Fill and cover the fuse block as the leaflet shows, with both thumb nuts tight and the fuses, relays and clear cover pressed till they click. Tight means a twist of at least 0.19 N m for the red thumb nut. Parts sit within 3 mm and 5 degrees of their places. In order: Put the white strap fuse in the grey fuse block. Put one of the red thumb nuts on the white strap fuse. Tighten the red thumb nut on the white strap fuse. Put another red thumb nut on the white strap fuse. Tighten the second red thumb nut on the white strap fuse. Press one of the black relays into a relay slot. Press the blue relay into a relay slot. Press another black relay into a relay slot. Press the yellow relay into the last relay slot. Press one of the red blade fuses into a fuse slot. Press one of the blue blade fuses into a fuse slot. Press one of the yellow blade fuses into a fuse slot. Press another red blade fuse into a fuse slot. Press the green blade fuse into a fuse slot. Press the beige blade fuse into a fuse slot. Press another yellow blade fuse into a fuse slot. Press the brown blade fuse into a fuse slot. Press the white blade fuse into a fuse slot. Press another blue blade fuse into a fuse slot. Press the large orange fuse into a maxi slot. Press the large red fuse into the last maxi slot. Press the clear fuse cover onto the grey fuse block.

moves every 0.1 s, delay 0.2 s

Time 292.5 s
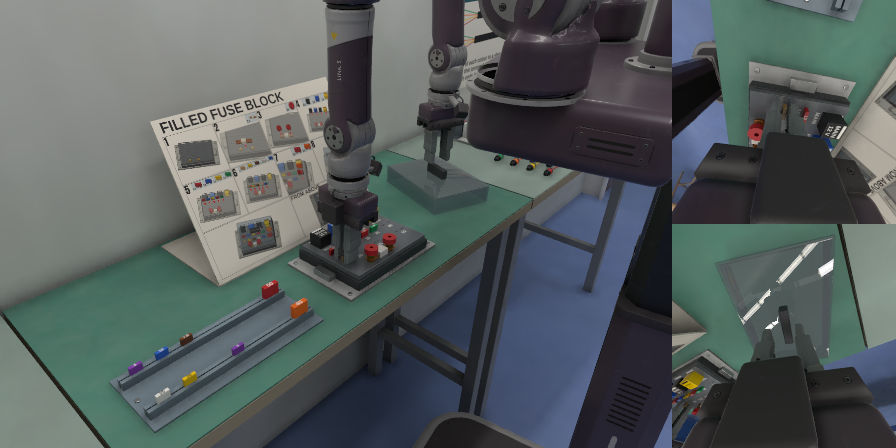C530 R558618534500600499589500545032e558491533 L505629444500600500427500568012e510502439

L490483485501500500500e503487477
L480491472500500500504e490494472
L472496463e482498469
Re500500501 L468499457e480501465
L466500456
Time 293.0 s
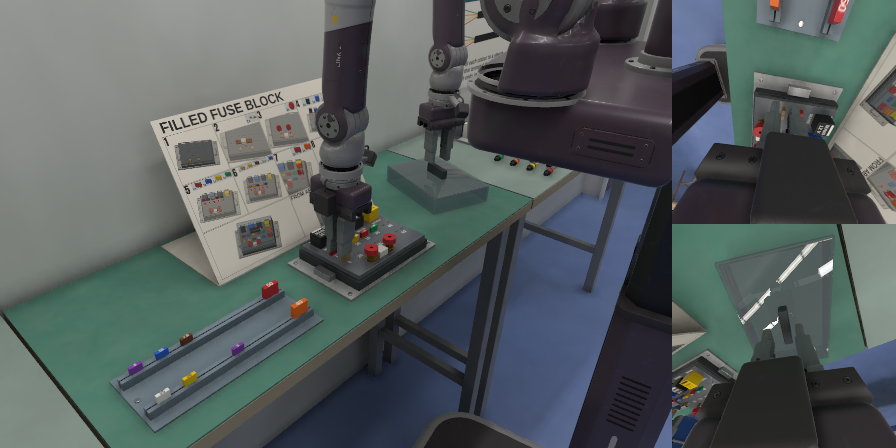C530 R558618534500600499589500545032e558491533 L500622438500600501427499568016e511496429

L468500456
L468500455
L468501455
L468502456
L467502456
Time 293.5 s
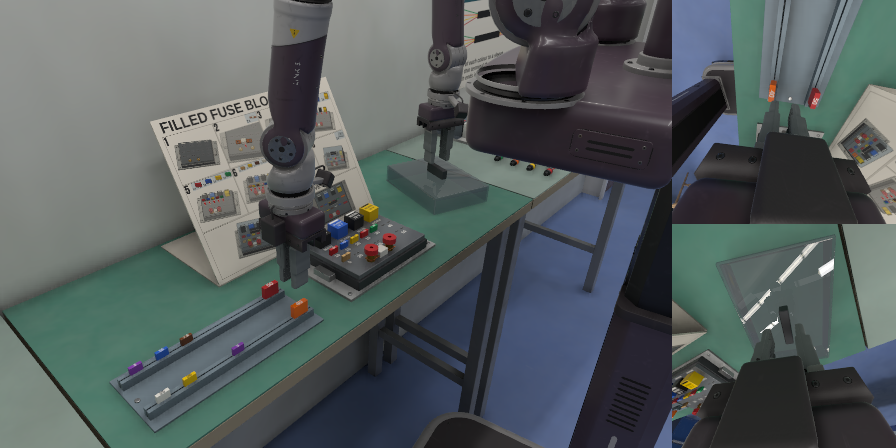C530 R558618534500600499589500545032e558491533 L484622417501600501427500568016e501497410

L467503456
L468503456
L468504456
L470505459
L475506466
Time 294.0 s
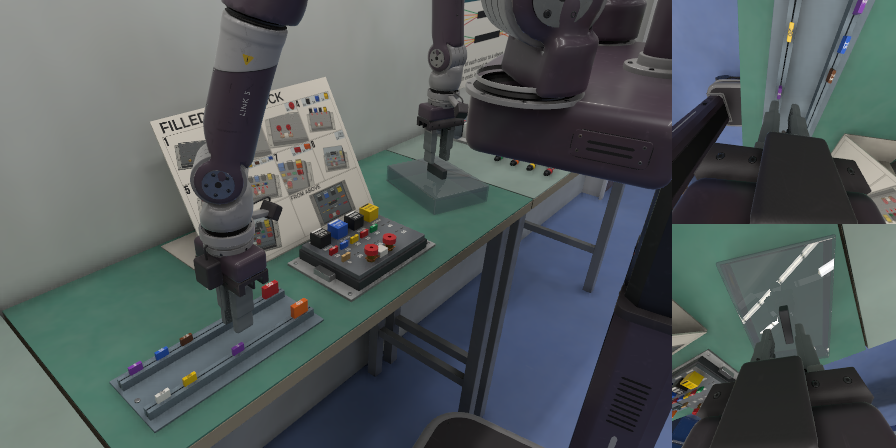C530 R558618534500600499589500545032e558491533 L464624391501600502427499568016e493503393

L482506475
L491504486
hold
hold
hold
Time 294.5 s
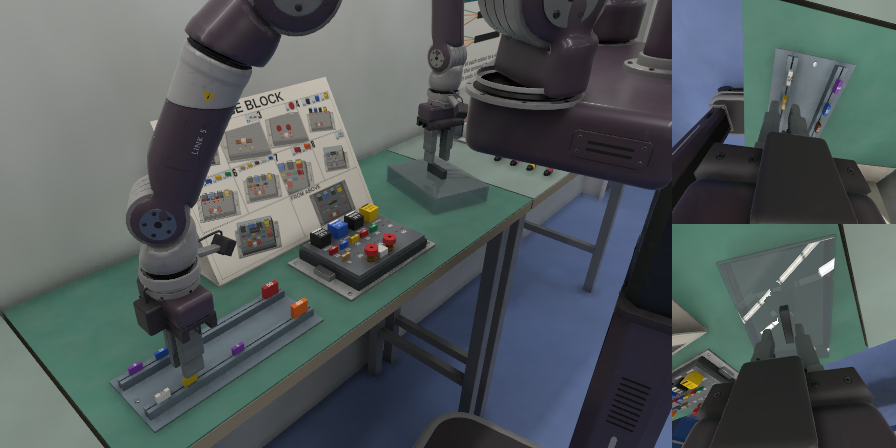C530 R557618533500600499589500545032e558491533 L452627376501600501427500568016e489511384

L500499500
hold
L501503500
L501511501499499500500
L500514501
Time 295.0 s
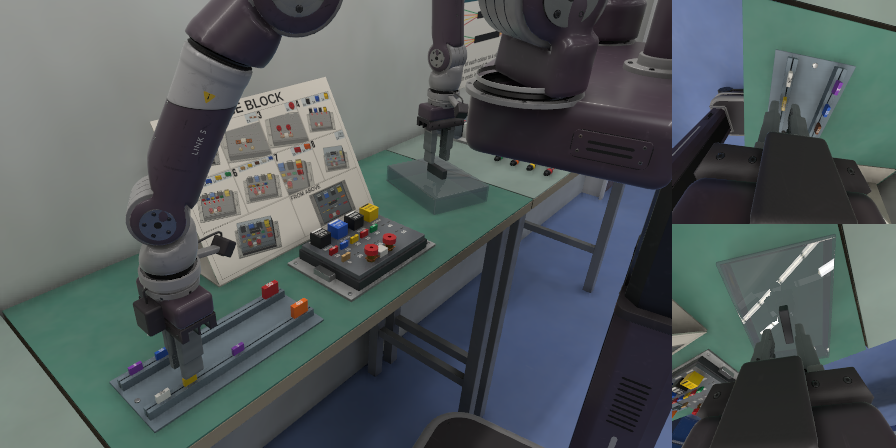C530 R558618533500600499589500545032e558491533 L452627376500600501427500568016e489511384

L500511501
L501506500
hold
hold
L501499500
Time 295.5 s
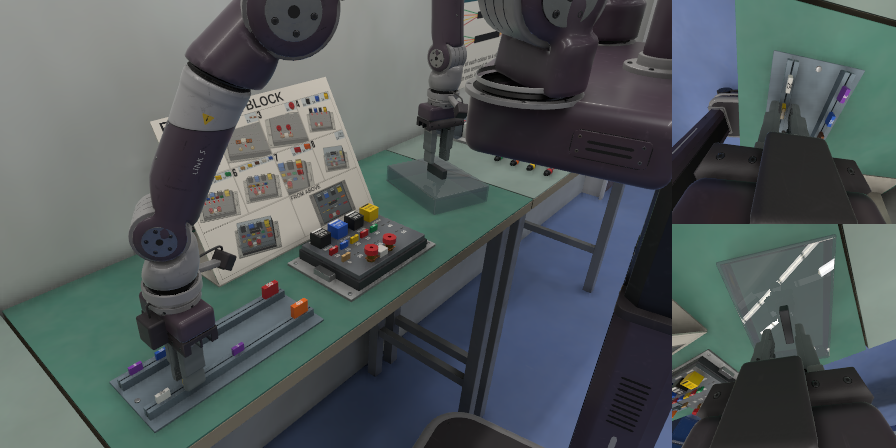C530 R557618533501600499589500545032e558491533 L451633376501600500426501568016e488517384

L501499500500500500484
hold
hold
hold
hold
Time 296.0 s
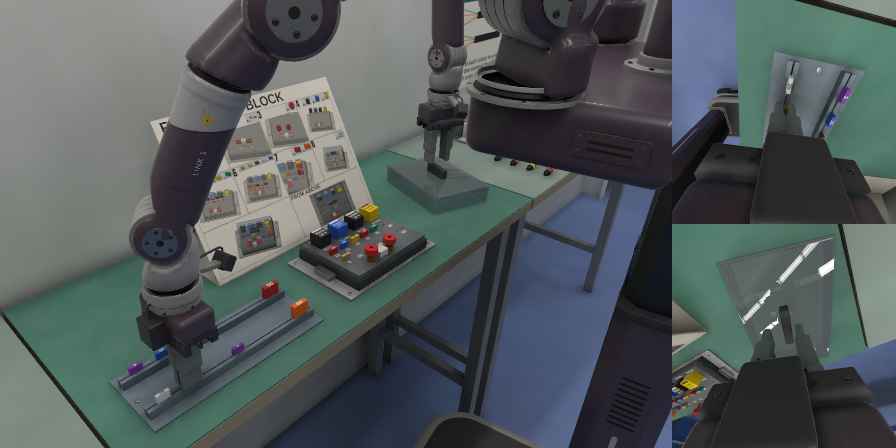C530 R557618533500600499589500545032e558491533 L452633376501600500426500568004e488517384

hold
hold
hold
L501499501
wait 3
L501488501
L503478503500500501500
L512479514
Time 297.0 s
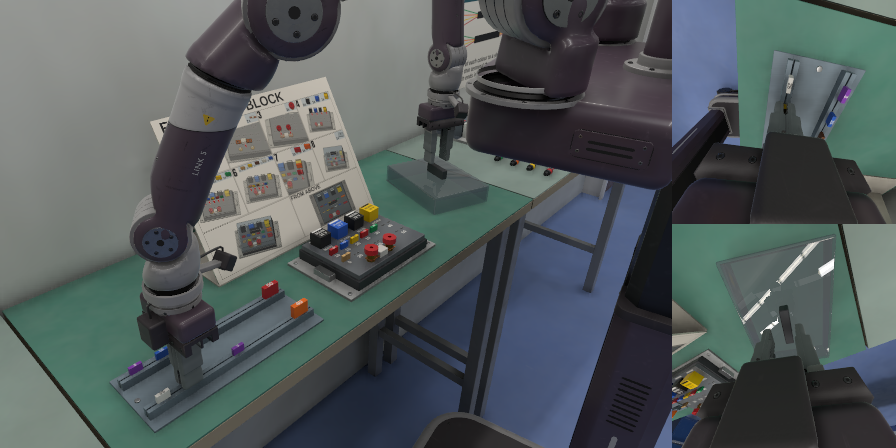C530 R558618533500600499589500545032e558491533 L452633376501600500426501568004e488517384

L524486528
L531490537
L534492542
L535493544
L536494544
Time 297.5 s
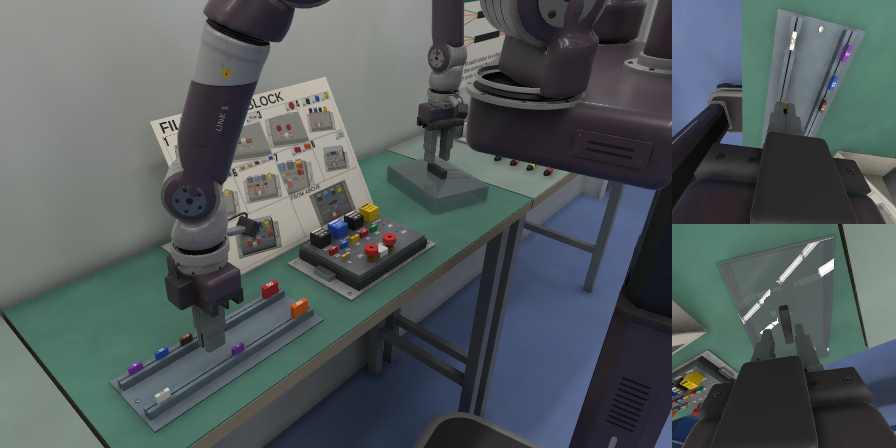C530 R558618533501600499589500545032e558491533 L460625387499600499427500568004e492505391

L536494543
L536495544
L536495544502501499500
L536496544
L536496544
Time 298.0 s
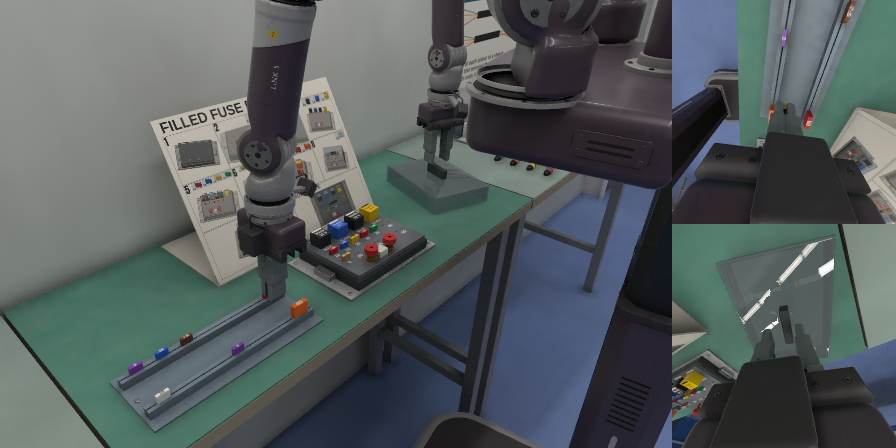C530 R558618534501600499589500545032e558491533 L479621411499600499426500568004e499497408

L536496544
L537498544
L535499543
L532501540
L527504534
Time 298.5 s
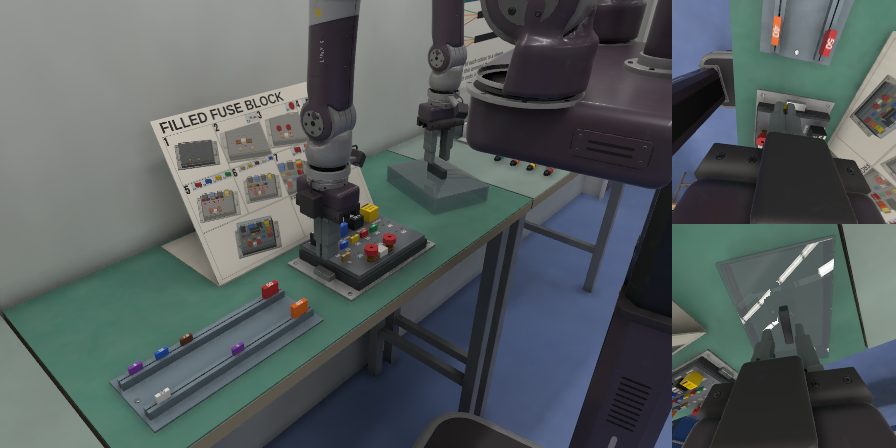C530 R558618534500600499589500545032e558491533 L498620435500600500427500568004e509493428

L516509520
L505512506
L501508500
hold
hold
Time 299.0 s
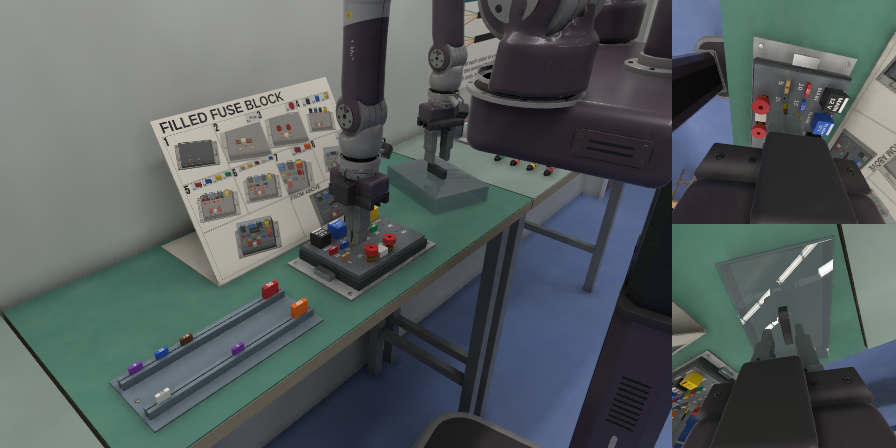C530 R558618534500600499589500545032e558491533 L509623449500600500427500568004e516497441

hold
L500502499
L500506499
L500508498
L500508498
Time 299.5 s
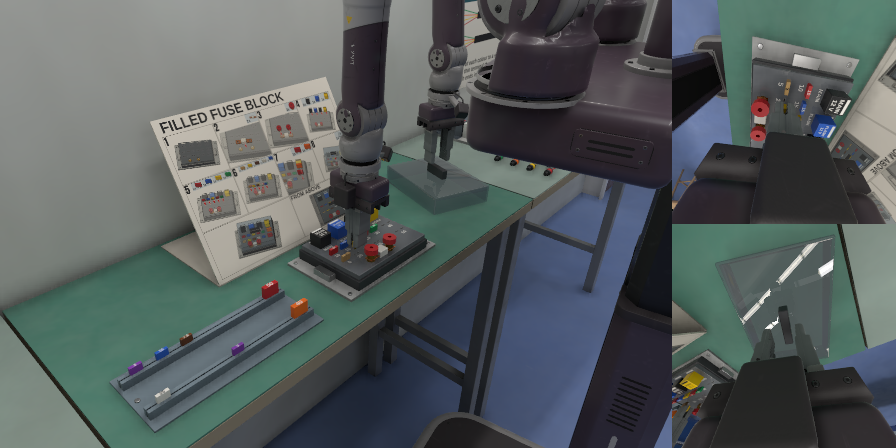C530 R558618534500600499589500545032e558491533 L509624449500600500427500568004e516498441

L500506499
L500506499
hold
hold
L500505499
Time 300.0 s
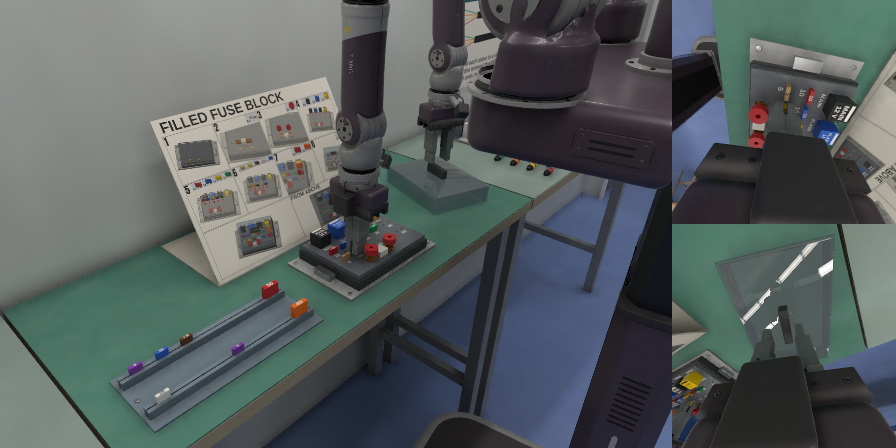C530 R558618534500600499589500545032e558491533 L509628449500600500427500568004e515501442

hold
L500504499
hold
L500504499
hold
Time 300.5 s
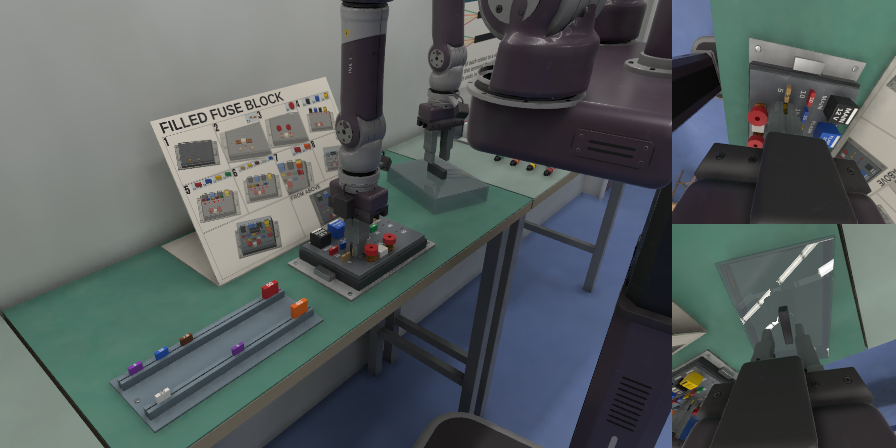C530 R558618534500600499589500545032e558491533 L509629449500600500427500568004e515502442

hold
L500499499
L500499499500500500510e499499502
L501499499500500500508e499499503
L501499499e499499502
Le500499501
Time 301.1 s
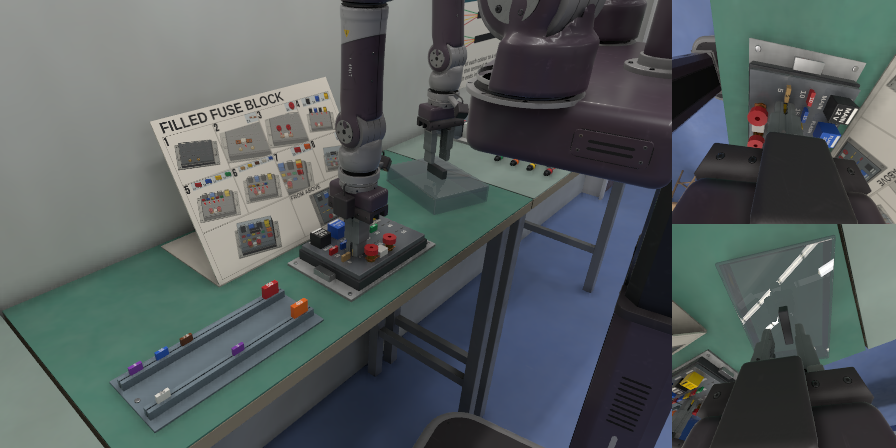C530 R558618534500600499589500545032e558491533 L509629449500600500427500568009e515502442

L500497499
L500488499
L498481498
L486484490e494487485
L471491482500500500504e485495476
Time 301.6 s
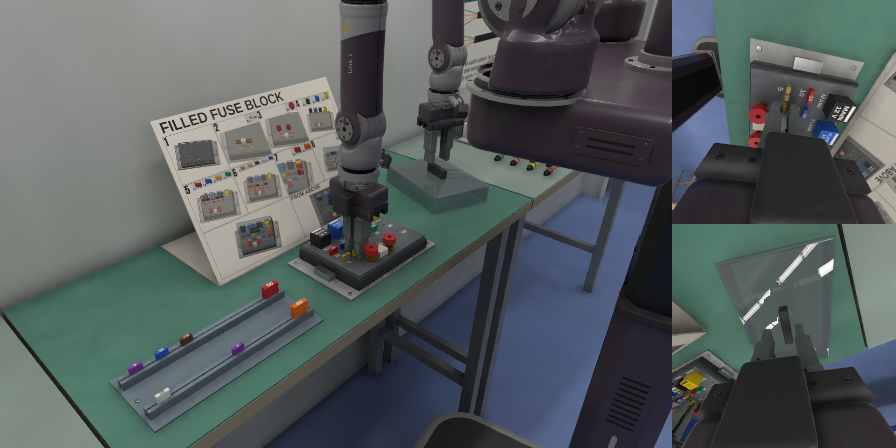C530 R558618534500600499589500545032e558491533 L509626449500600500427500568012e515499442

Re500500500 L461496477e479500473
L456498474
L455499471
L457500470
L458501468
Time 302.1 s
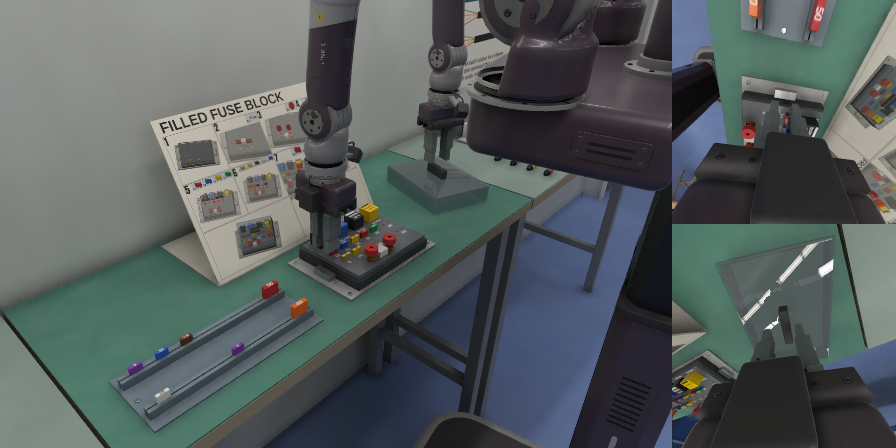C530 R558618534500600499589500545032e558491533 L493622440500600501427500568016e506496430

L459501467
L461502465
L462503463
L464504461
L466504461
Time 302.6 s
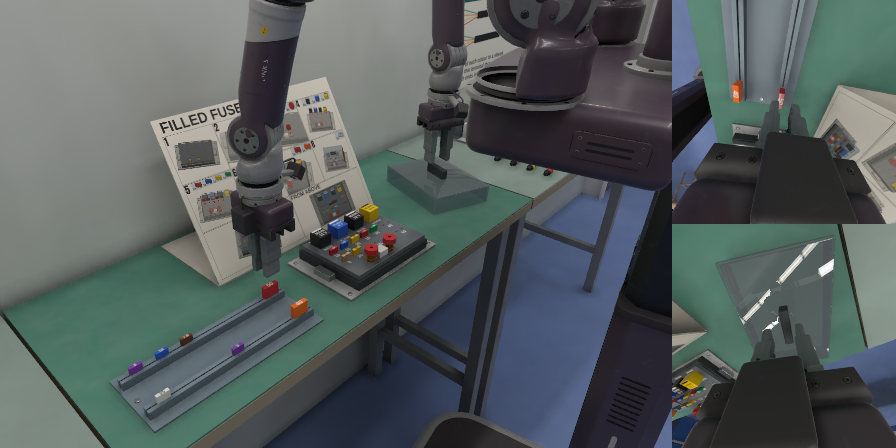C530 R558618534500600499589500545032e558491533 L472622425501600501427500568016e494500415

L466504460
L468505460
L475506467
L482505476
L491502487
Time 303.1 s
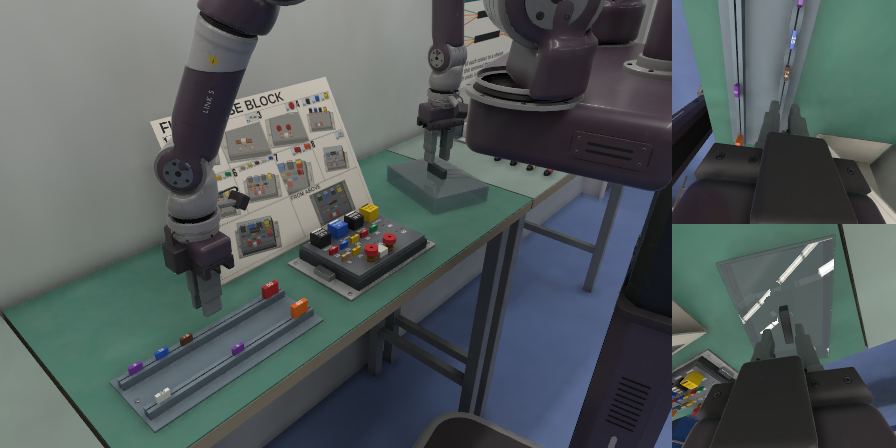C530 R558618534500600499589500545032e558491533 L451625402501600501427500568016e486508400

L498500496499500501500
hold
hold
L501508500499499500500
L501515500499498500500
